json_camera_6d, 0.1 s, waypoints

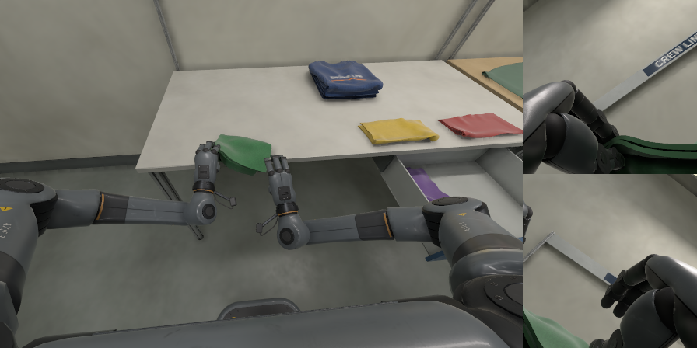R 28 -20 640, -19 -55 81, -6 -82 -57, 37, tips 17 20 123, 26 73 125, 6 74 125, -15 74 121. L -154 -83 668, 1 -56 83, -1 83 56, 1, tips 16 -36 124, 24 -53 126, 6 -53 127, -13 -48 121. Base. Head -5 52. Camera 1364, 0 -61 -79
{"right": {"position": [0.028, -0.020, 0.640], "rotation": [-0.980, 0.154, -0.123, -0.057, -0.820, -0.569], "gripper": 0.037, "thumb": [0.017, 0.020, 0.123], "index": [0.026, 0.073, 0.125], "middle": [0.006, 0.074, 0.125], "ring": [-0.015, 0.074, 0.121]}, "left": {"position": [-0.154, -0.083, 0.668], "rotation": [1.000, 0.008, -0.003, -0.005, 0.831, 0.556], "gripper": 0.001, "thumb": [0.016, -0.036, 0.124], "index": [0.024, -0.053, 0.126], "middle": [0.006, -0.053, 0.127], "ring": [-0.013, -0.048, 0.121]}, "base": [0.000, 0.000, 0.000], "head": [-0.086, 0.909]}

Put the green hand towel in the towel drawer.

{"right": {"position": [0.032, 0.009, 0.651], "rotation": [-0.979, 0.157, -0.127, -0.059, -0.823, -0.566], "gripper": 0.036, "thumb": [0.017, 0.020, 0.123], "index": [0.026, 0.074, 0.125], "middle": [0.006, 0.074, 0.125], "ring": [-0.015, 0.074, 0.121]}, "left": {"position": [-0.155, -0.083, 0.668], "rotation": [1.000, 0.012, 0.000, -0.010, 0.833, 0.553], "gripper": 0.000, "thumb": [0.023, -0.081, 0.099], "index": [0.022, -0.026, 0.111], "middle": [0.006, -0.036, 0.117], "ring": [-0.012, -0.048, 0.121]}, "base": [0.000, 0.000, 0.000], "head": [-0.086, 0.900]}
